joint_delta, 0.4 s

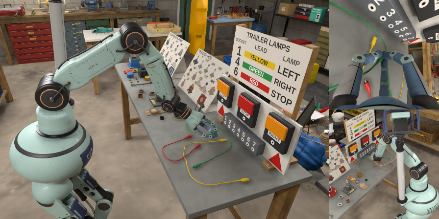R joints -17 47 105 42 -41 42, 647 92 883, 82 -20 -54, 5 -91 42, 7, tips 0 -13 147, 6 3 144, -12 7 147. Torso joints 288. Base. Camera 430 -835 1545, -2 87 -50, 100 2 1

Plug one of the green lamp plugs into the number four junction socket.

R613518446027576707493t500505498i500500500m505493497 B500500500
